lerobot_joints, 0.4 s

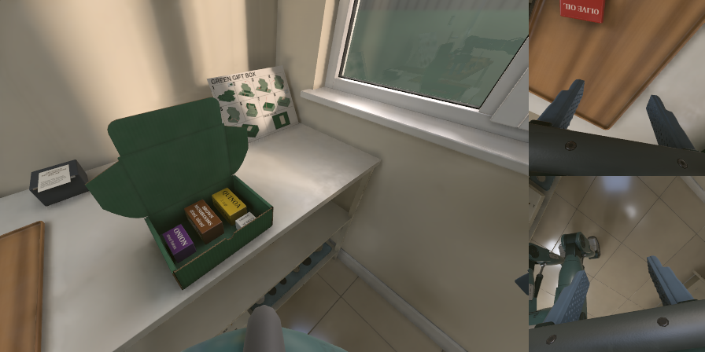R joints 108 105 -84 136 -75 110 34, 235 -395 198, -1 0 -100, 0 -100 0, 70. L joints 107 115 -102 119 -94 97 65, 242 514 105, 0 -1 -100, 87 -49 0, 75. Torso joints 342. Base. Head 0 39. Camera 115 0 482, 78 0 -63, 0 -100 0
{"right_j1.pos": 108.1, "right_j2.pos": 105.0, "right_j3.pos": -83.9, "right_j4.pos": 136.1, "right_j5.pos": -75.4, "right_j6.pos": 109.9, "right_j7.pos": 33.6, "right_grip.pos": 64, "left_j1.pos": 106.9, "left_j2.pos": 114.7, "left_j3.pos": -102.0, "left_j4.pos": 118.7, "left_j5.pos": -94.0, "left_j6.pos": 96.6, "left_j7.pos": 65.1, "left_grip.pos": 68, "t1.pos": 342.5, "forward.pos": 0.0, "left.pos": 0.0, "turn_left.pos": 0.0, "pan.pos": 0.0, "tilt.pos": 39.0}

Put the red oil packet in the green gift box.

{"right_j1.pos": 108.4, "right_j2.pos": 104.8, "right_j3.pos": -83.3, "right_j4.pos": 135.9, "right_j5.pos": -74.8, "right_j6.pos": 110.5, "right_j7.pos": 33.8, "right_grip.pos": 64, "left_j1.pos": 105.3, "left_j2.pos": 114.8, "left_j3.pos": -101.3, "left_j4.pos": 99.6, "left_j5.pos": -95.8, "left_j6.pos": 93.6, "left_j7.pos": 49.5, "left_grip.pos": 68, "t1.pos": 339.0, "forward.pos": 0.0, "left.pos": -0.1, "turn_left.pos": 0.0, "pan.pos": -0.1, "tilt.pos": 39.0}
